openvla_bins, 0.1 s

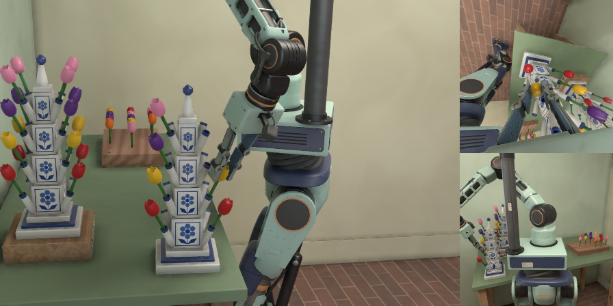R -14 35 1271, -39 75 53, -77 4 -63, 24. Base. Camera 643, 3 -96 -29

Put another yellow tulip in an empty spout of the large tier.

128 128 128 128 128 128 77 128 128 128
